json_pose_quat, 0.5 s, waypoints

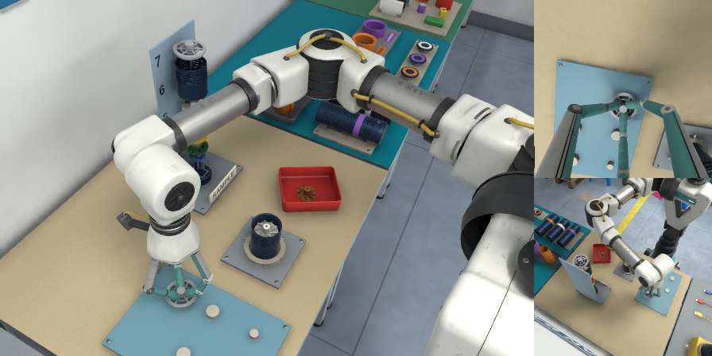R 476 106 28, 0 0 -100, -17 -99 0, 11, tips 0 -12 199, 11 6 199, -10 6 199. Camera 121 382 785, 39 -57 -72, -79 -61 6
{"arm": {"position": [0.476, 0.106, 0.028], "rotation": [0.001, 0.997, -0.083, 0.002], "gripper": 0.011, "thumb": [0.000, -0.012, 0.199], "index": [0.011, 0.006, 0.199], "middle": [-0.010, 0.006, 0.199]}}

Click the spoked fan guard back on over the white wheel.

{"arm": {"position": [0.469, 0.083, 0.101], "gripper": 0.000, "thumb": [0.000, -0.004, 0.197], "index": [0.002, 0.002, 0.196], "middle": [0.000, 0.000, 0.196]}}
